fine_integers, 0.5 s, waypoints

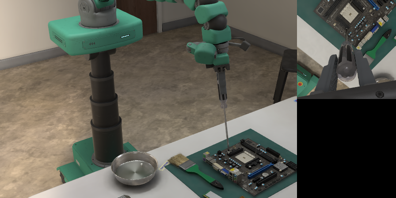R 834 54 240, 20 2 -98, 84 -52 16, 27. Camera 1759 -755 846, -77 44 -46, 52 85 -4
83408,5421,23967,26536,14956,2782,2706

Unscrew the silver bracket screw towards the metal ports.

83393,5436,23902,26432,14992,2680,48
